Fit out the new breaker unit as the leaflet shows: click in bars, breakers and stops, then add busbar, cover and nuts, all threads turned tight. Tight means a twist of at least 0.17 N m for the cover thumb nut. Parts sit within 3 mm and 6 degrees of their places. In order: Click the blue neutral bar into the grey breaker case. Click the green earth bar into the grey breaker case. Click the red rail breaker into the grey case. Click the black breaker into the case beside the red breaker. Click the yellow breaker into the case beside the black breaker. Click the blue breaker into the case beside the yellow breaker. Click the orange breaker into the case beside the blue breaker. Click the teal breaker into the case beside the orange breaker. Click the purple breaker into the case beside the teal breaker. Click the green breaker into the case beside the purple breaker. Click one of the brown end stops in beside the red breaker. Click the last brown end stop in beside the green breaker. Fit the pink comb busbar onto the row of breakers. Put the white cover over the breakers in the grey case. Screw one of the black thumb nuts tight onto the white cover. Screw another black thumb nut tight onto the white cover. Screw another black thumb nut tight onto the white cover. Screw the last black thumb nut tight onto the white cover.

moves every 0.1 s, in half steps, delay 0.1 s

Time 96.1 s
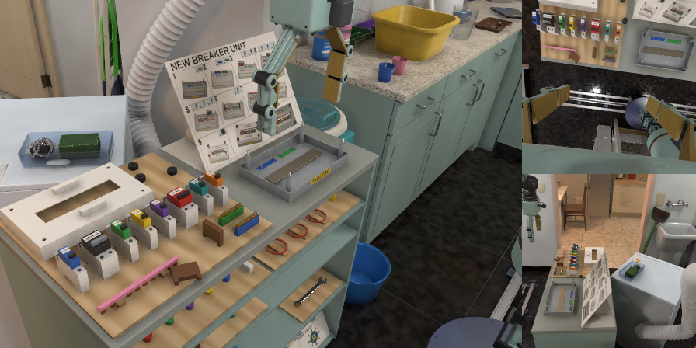C533 R522590434500600500566500575176e613432448

hold
B500505500
B500517500
B500532500
B500543501
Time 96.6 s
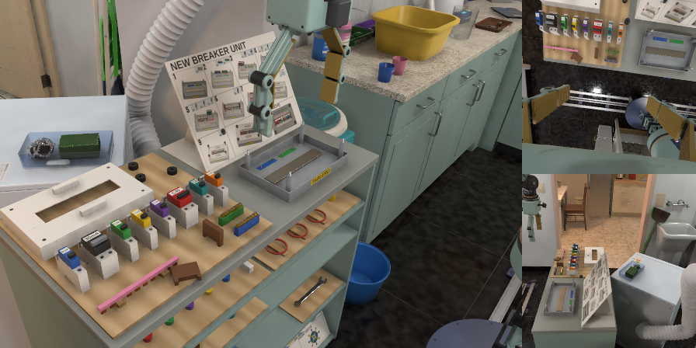C533 R517590429499600499566501575176e609432443

B500549501
B500547501
B500539500
B500526500
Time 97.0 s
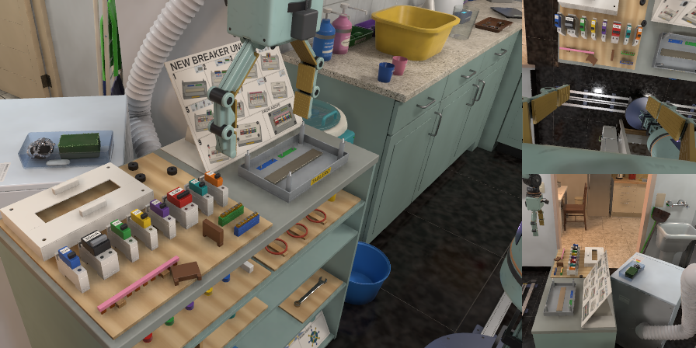C533 R504590413500600500566500575176e595432427

B500511500
hold
hold
hold
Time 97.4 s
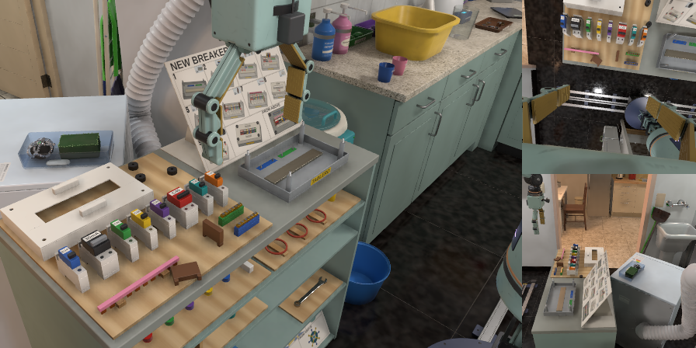C533 R502590412500600500566500575176e593432425

hold
hold
R500504500
R500516500e500516500
R500532500e500534500
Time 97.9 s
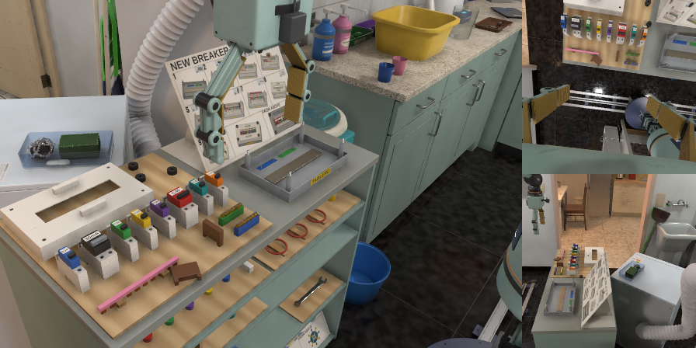C533 R502591412500600500566500575176e593433425

R500546500e498544499
R500550500e496544499
R500548500e496544499
R500542500e500542500
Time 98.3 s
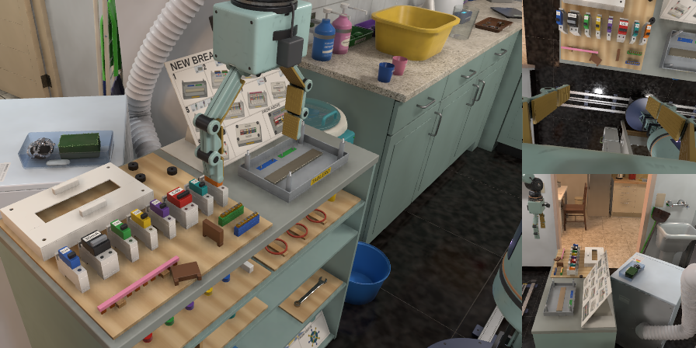C533 R502601412500600500566500575176e593443425

R500540500e502540501
R500536500e502540501
R500526500e506536500
R500510500
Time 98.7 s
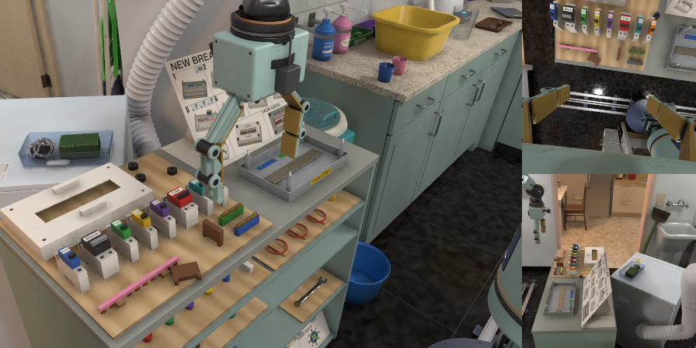C533 R502610412500600500566500575176e593452425

hold
hold
hold
hold
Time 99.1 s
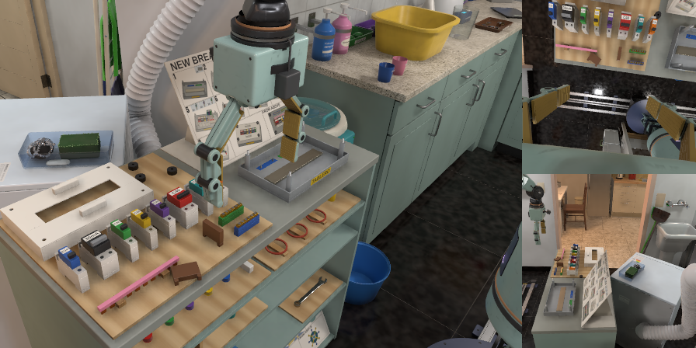C533 R502610412500600500566500575176e594452425

R500510506
R498520516500500500460
R499538534500500500460
R499552546500500500460
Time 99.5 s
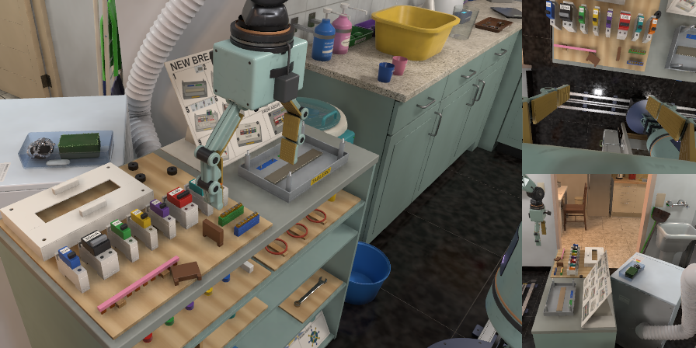C533 R502613414500600500566500575175e591454427

R499568557500500500460
R499574563500500500460
R498576567501500503460
R498578567501500503460
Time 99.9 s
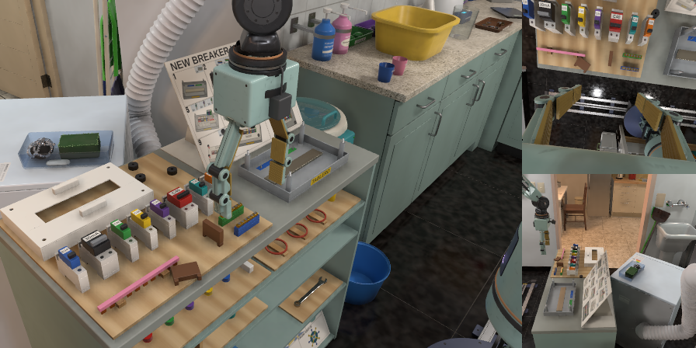C533 R501628427501600499566500576120e582460433

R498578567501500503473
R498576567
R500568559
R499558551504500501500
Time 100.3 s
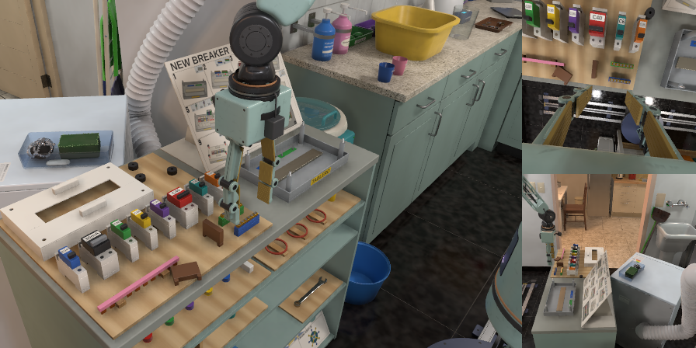C533 R501645442501600499565501576086e571468442

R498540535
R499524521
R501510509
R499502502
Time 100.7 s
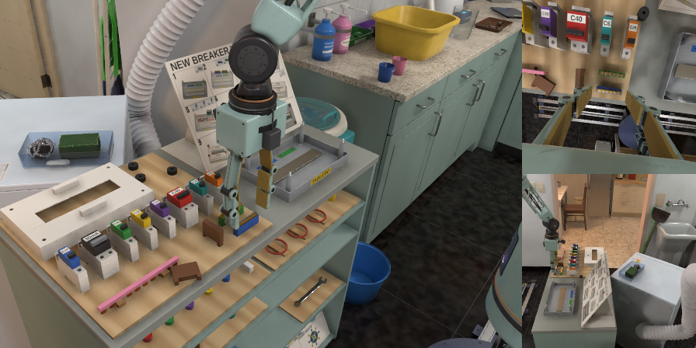C533 R501653448501600499565500576086e568472445

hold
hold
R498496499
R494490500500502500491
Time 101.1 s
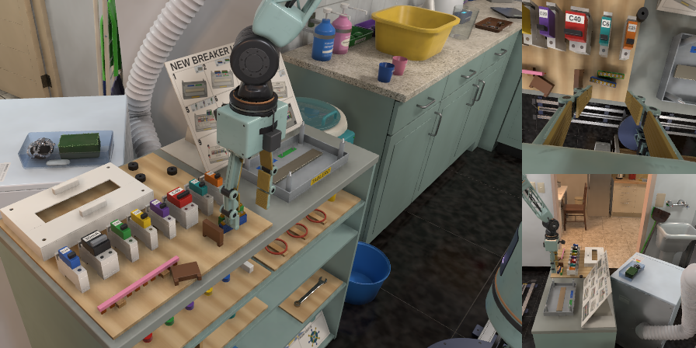C533 R501653449500600500565500576086e568472444

R482488502500508500500
R471492503500512500500
R470500502500512500500
R471506503499512502500
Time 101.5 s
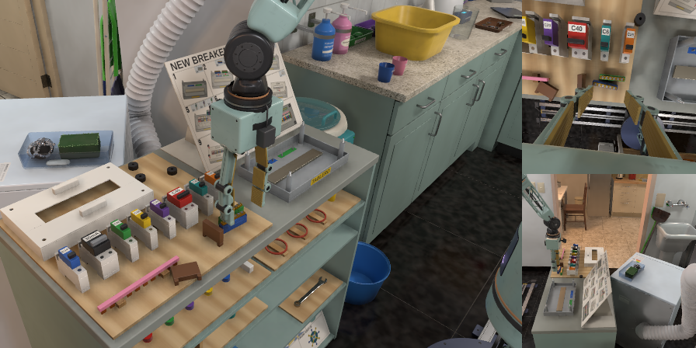C533 R496651449500600500570500571077e566473445

R482510502
R493510502
R498506499
hold
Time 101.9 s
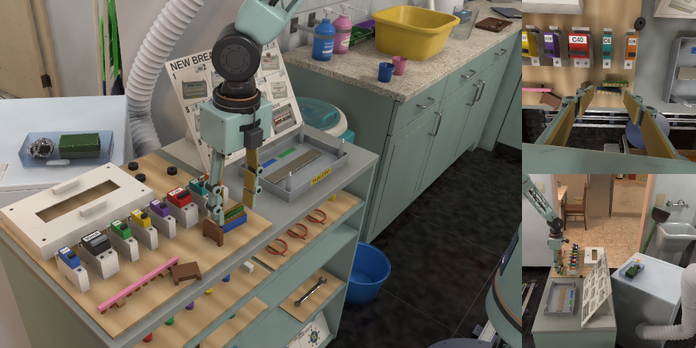C533 R493653449500600500573500568077e565475445

hold
hold
R500506500500502500500
R500514500
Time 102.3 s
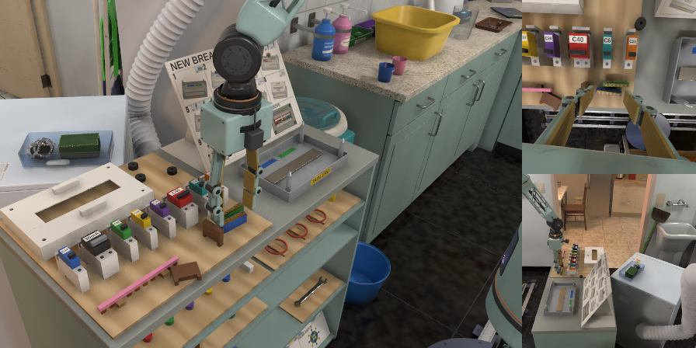C533 R493653449500600500573500568077e564475445

R500522500
R500522500
R500516500
R500508500
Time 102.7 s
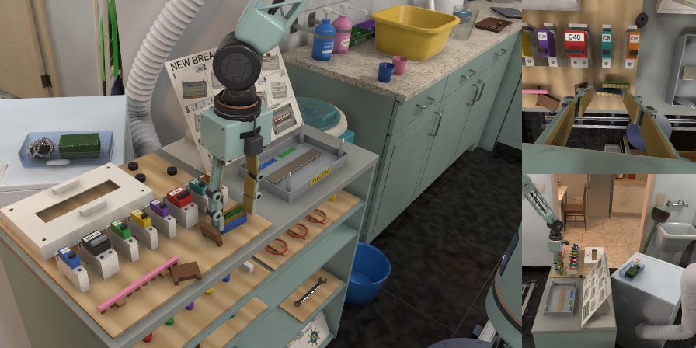C533 R493657449500600500574500568077e562477445

hold
R500502500500500500478
R500500500
hold
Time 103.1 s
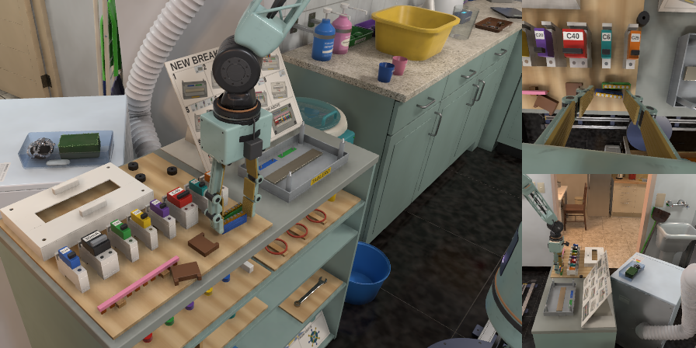C533 R493658449500600500574500568070e562478445

hold
hold
hold
R500490500
R501480503
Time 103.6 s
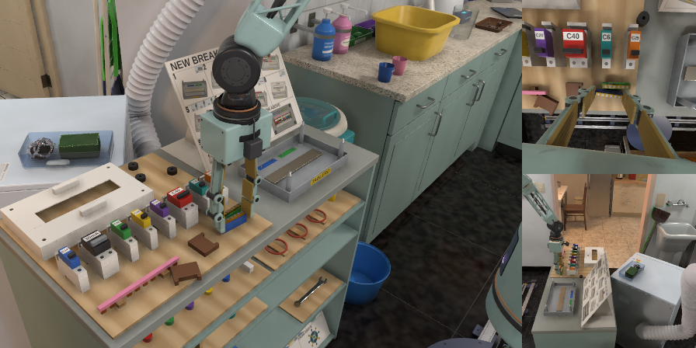C533 R493658449500600500574500568068e562477445

R504460512
R508444526
R516428550500498500500
R522424576501496498500
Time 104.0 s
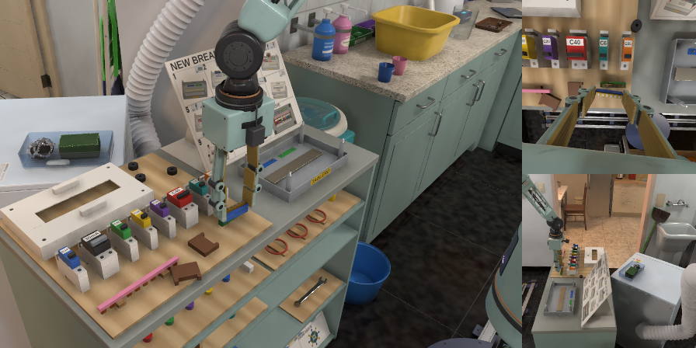C533 R494648453499600500573501568068e570470448

R528428595501496498500
R532440609501496496500
R534460614501494496500
R534478614501494496500
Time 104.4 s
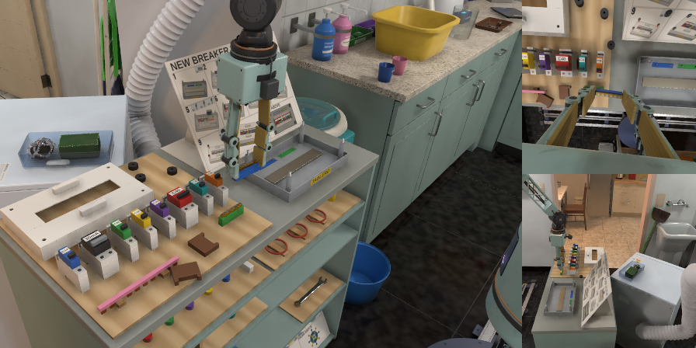C533 R500633475499600499571501571068e581462461

R534492614503496499500
R534500614504496499500
R533514611504494499500
R529528604
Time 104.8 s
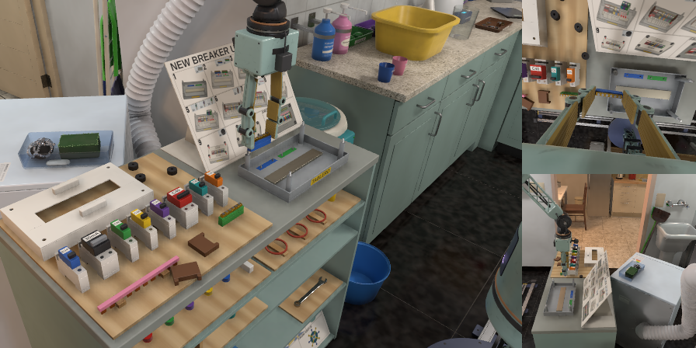C533 R508632499499600498568502574068e585462474

R523548585505496498500
R519564562
R511570536
R505562515
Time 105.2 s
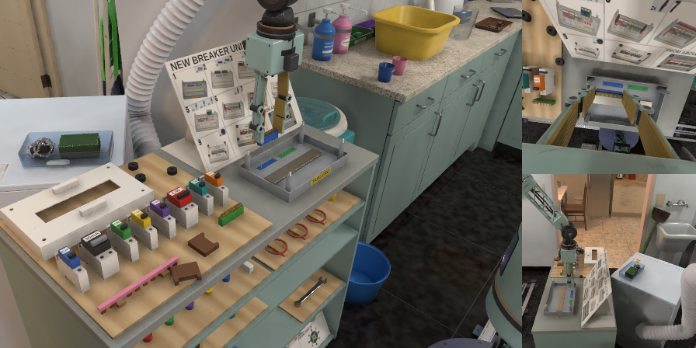C533 R512643516500600499566501575068e581469485

R499546502
R500530500
R501512498
hold
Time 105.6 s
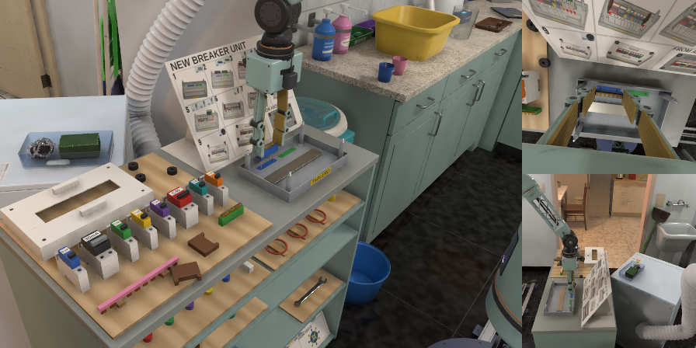C533 R513651517500600501566499575068e577473486

hold
hold
R500510500
R498520499
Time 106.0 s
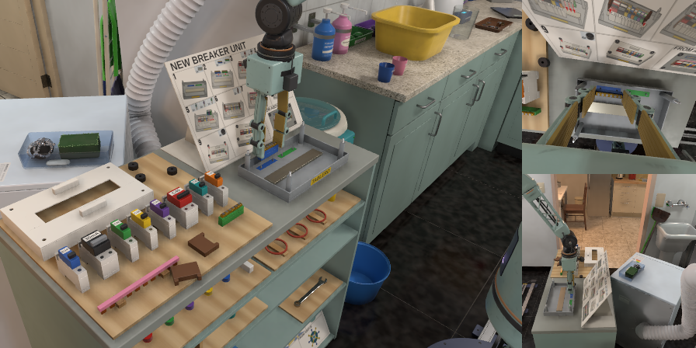C533 R513651517500600501566500575068e577473486

R497526501
R500524500
R500522500499498502500
R500520500
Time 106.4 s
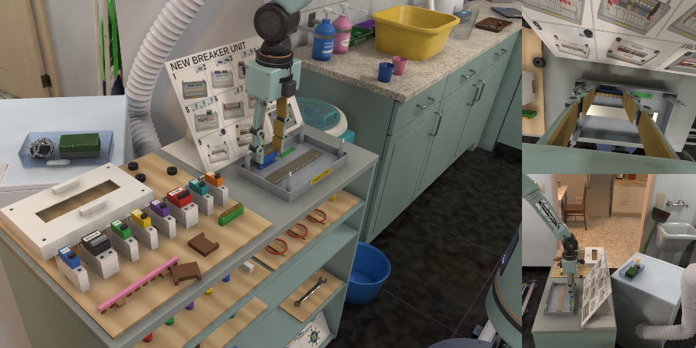C533 R512657517500600500566500575068e574476487

R500520500
R500522500
R500522500
hold
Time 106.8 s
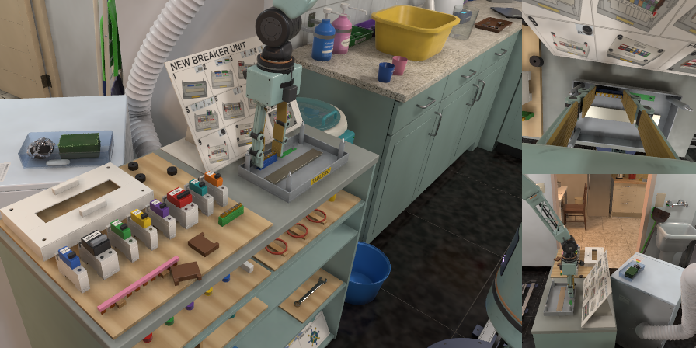C533 R512659517499600500565500576069e573477488

R500510500
R500500500
R500498500
hold
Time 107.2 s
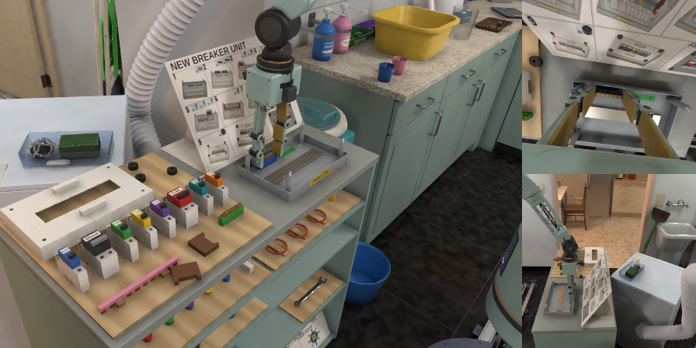C533 R512659517500600500565500576068e573477488

hold
R500498500500502500510
R500498500498500499506
hold
hold
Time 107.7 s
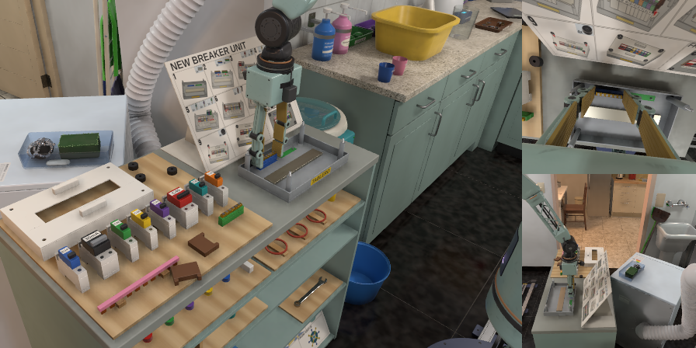C533 R512659516500600500565500576078e573477488

hold
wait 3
R500492500
R500480500
R500460500
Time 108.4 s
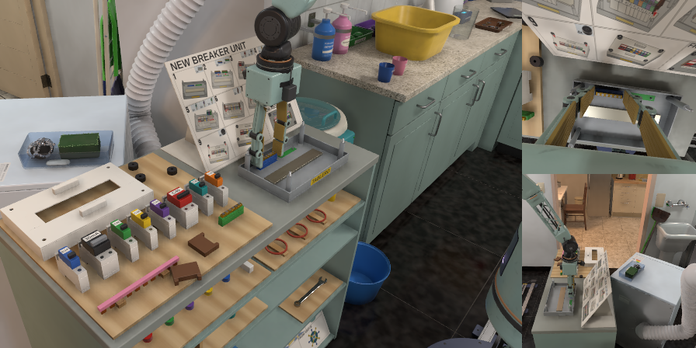C533 R512657517500600499565501576075e574476488

R499444497
R496430488
R490426473501500498511
R482432449
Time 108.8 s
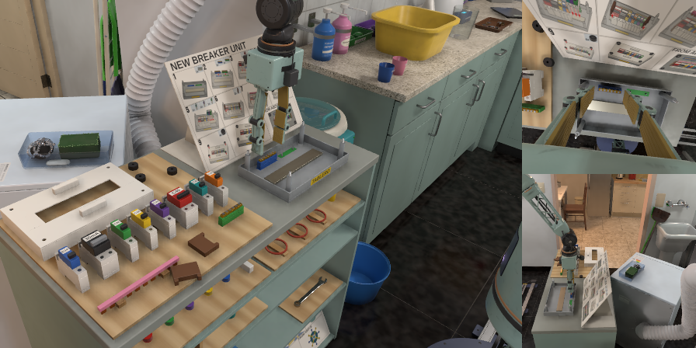C533 R512644515499600500565501576075e582468482

R473444425
R467464406
R463482396
R460508391
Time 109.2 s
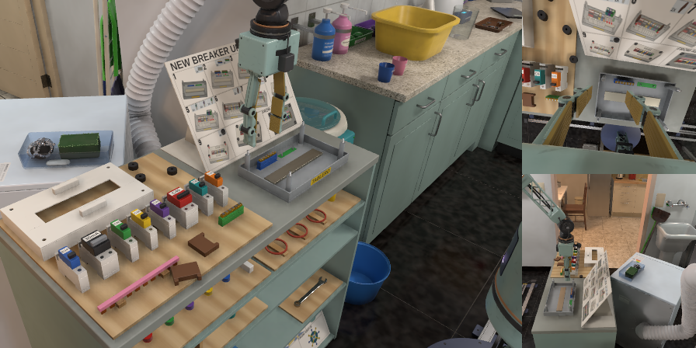C533 R506633497500600501565499576086e582463469

R460528391
R461548389
R462562391
R465568401
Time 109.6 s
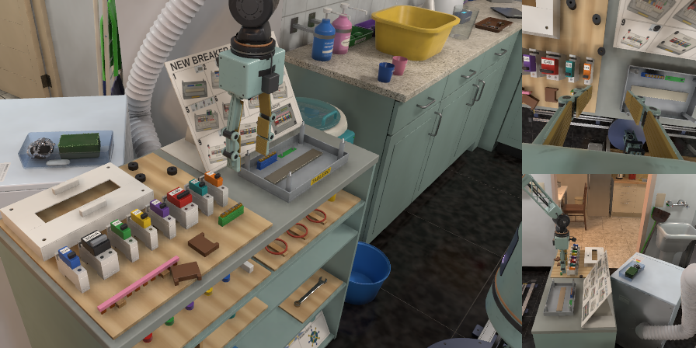C533 R497640473501600501565498576086e572469456

R470562415
R481546440
R487528464
R495512485
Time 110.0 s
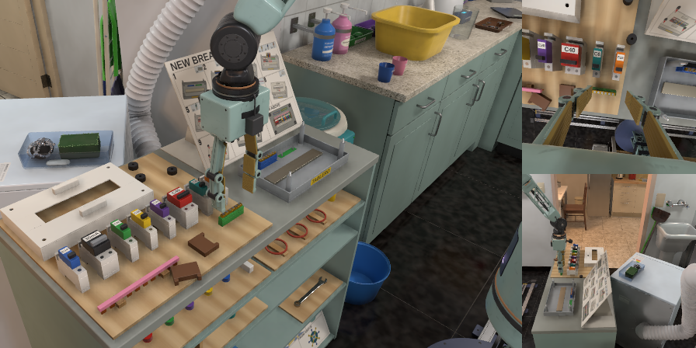C533 R492652457501600502565498576086e564476449

R497504497497498503500
hold
hold
R500506500
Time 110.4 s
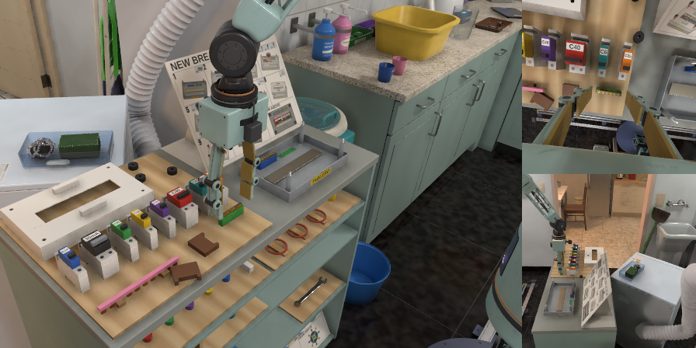C533 R491653456500600500564500576086e564476449

R500514500
R500520500500502500500
R501520498
R501516498
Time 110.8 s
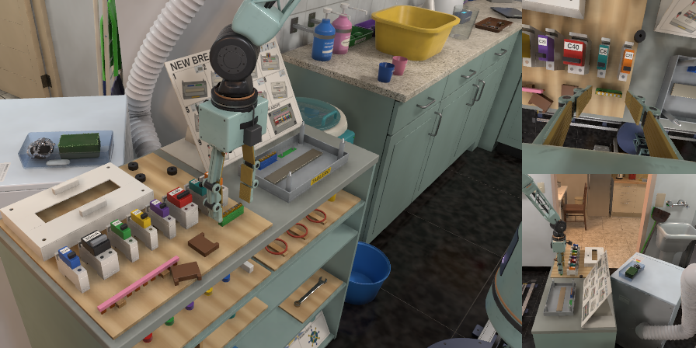C533 R491656456500600500565500576086e562478449

R500510500
hold
hold
R500500500500500500469
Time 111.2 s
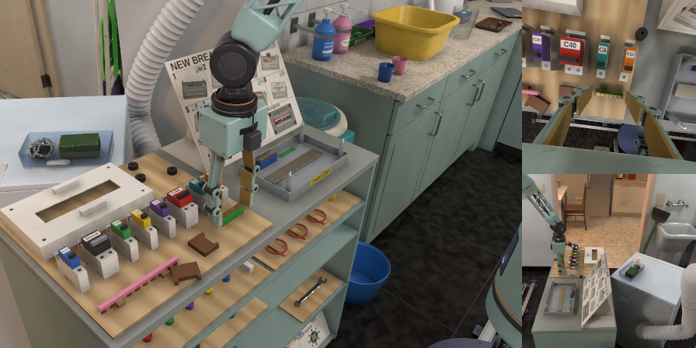C533 R491658456500600500565500576086e561478449

hold
hold
hold
hold
hold
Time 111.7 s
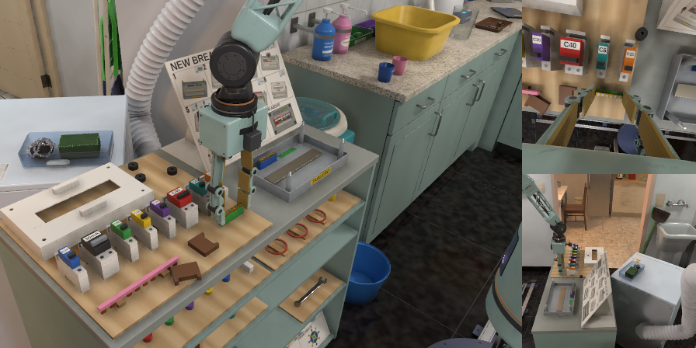C533 R491658456500600500565500576069e561479449

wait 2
R500490500
R502480505
R510462520
R518450538
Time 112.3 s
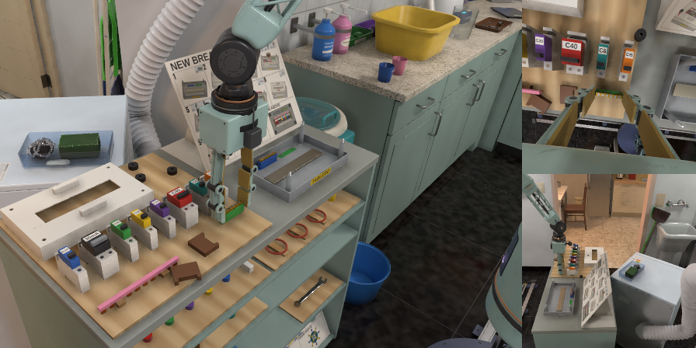C533 R492655457500600500565500576068e564476450

R531442564
R538448584
R543464596
R548478600
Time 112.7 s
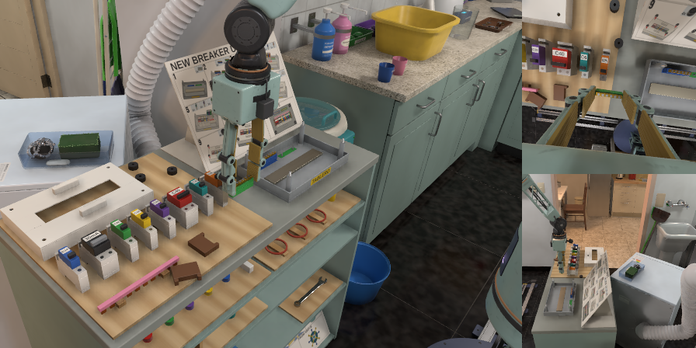C533 R499643472499600499565501576068e575467460

R549492602
R548498604
R546502603
R547500601
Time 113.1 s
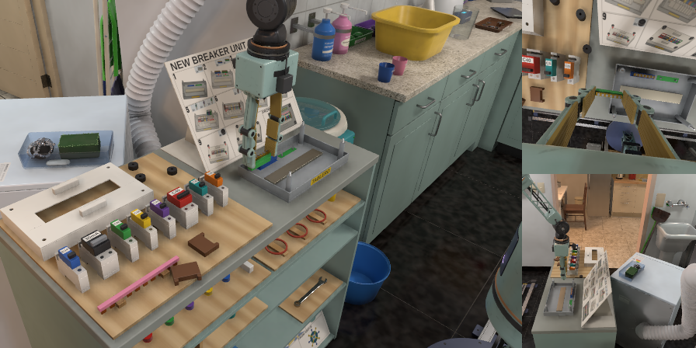C533 R509642494499600499565502576068e581465473

R547500601
R547504601503502499500
R545514601
R543524596
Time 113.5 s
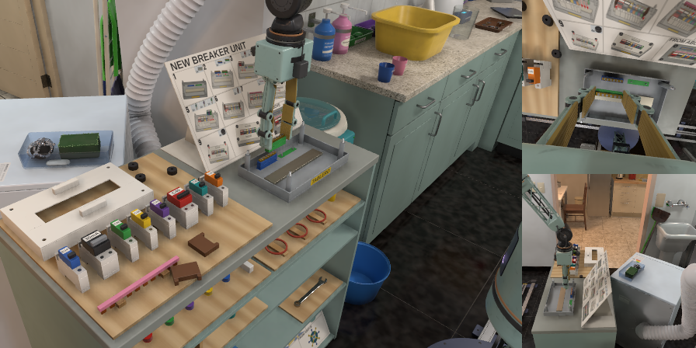C533 R519642517499600498566502575068e586466487

R535534580
R527540561
R517536536
R509524516
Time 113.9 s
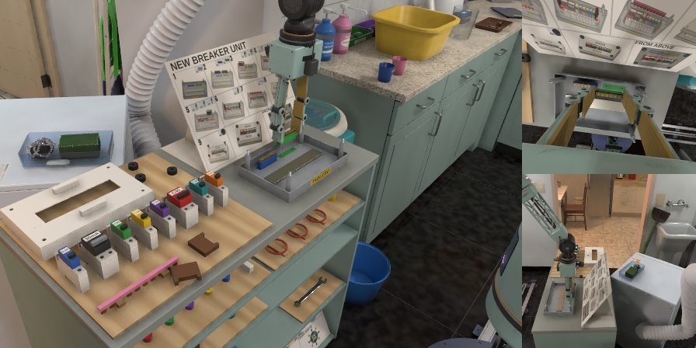C533 R527649532500600498566502575068e586470497

R502512505
hold
hold
hold
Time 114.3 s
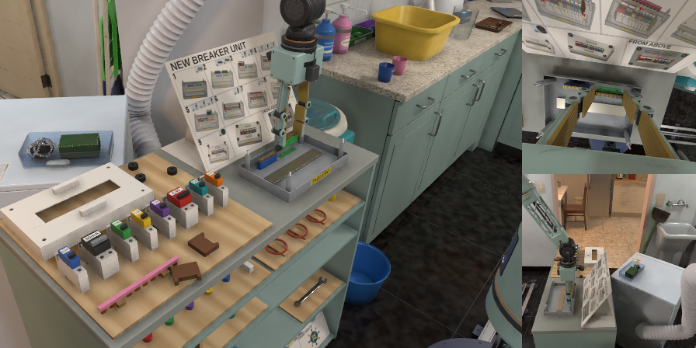C533 R527652534500600500566500575068e585471497

R498510499
R499518497
R500522500
R500520500500498500500
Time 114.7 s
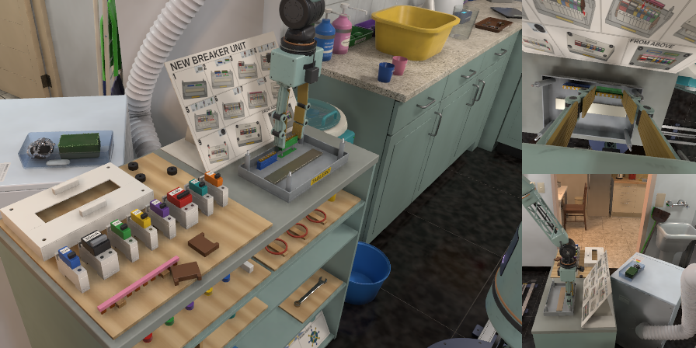C533 R527654533500600500566500575068e584473498

R500522500
R501522498
R500520500
R500518500
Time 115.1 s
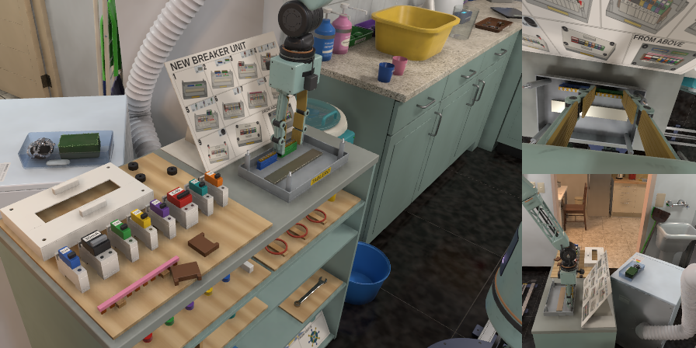C533 R527658534500600500565500576068e582475499

R501520498
R501518498
R501506498
R500498500
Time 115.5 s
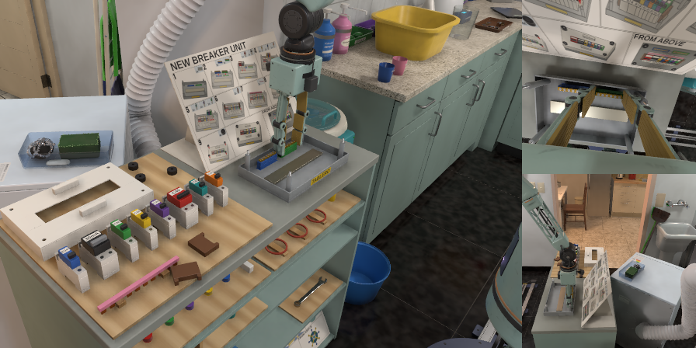C533 R527659534500600500565500576068e582475499

R501496498
hold
hold
R500500500500500500500
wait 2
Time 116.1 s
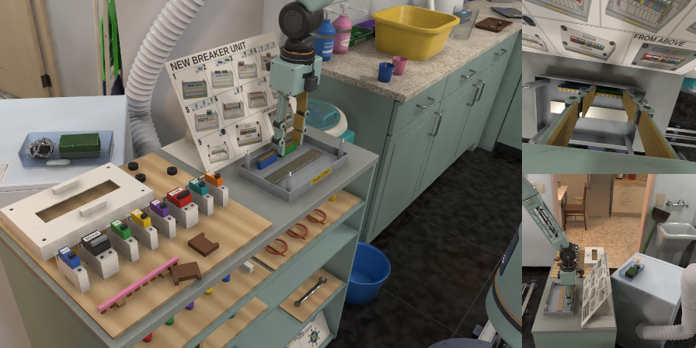C533 R527659534500600500565500576068e582475499

hold
R500500500500500500510
R500500500500500500506
hold
hold
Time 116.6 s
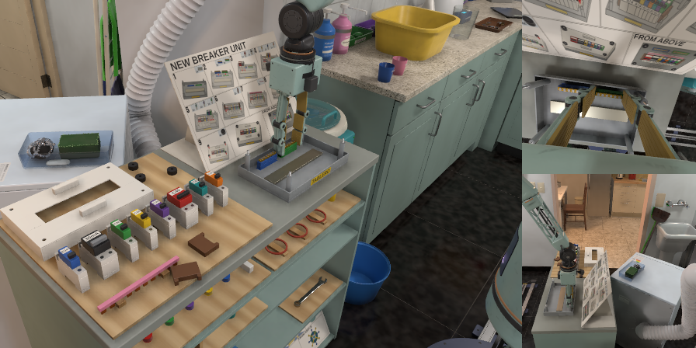C533 R527659534500600500565500576076e582475499

hold
hold
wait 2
R500488500
R499476497498502499500
